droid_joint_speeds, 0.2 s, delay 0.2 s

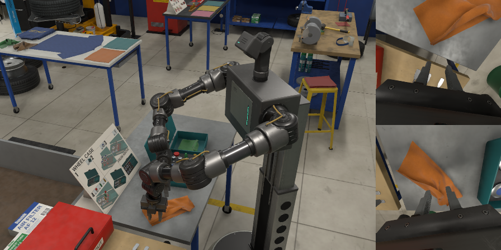R joints 72 6 -101 81 -71 -13 8, 477 -34 944, -2 6 -100, -41 -91 -5, 36. L joints 78 10 -110 67 -62 -2 32, 572 113 943, 1 -6 -100, -90 44 -4, 36. Torso joints 933. Base. Camera 734 1236 2168, -23 -81 -54, -96 29 -2

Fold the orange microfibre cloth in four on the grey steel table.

[-0.02, 0.00, 0.13, -0.35, -0.01, 0.13, 0.26, 0.67, -0.06, 0.01, 0.16, -0.01, -0.04, -0.08, 0.43, 0.67, 0.000, 0.000, 0.000, 0.00]
